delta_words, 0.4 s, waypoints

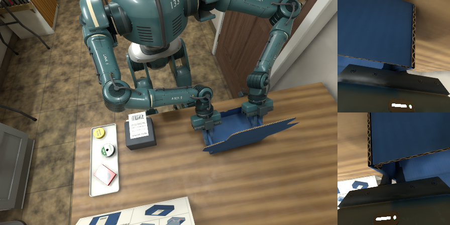R 123 699 210, 16 77 -62, 97 0 24, 11. L 339 710 270, 16 78 -61, 97 -1 24, 9. Base. Camera 1544, -6 90 44, 100 6 0

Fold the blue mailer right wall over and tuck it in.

R left 2 up 4 near 1 tipleft 1 close 11 L right 1 down 4 away 1 tipnear 1 close 9 B500500500
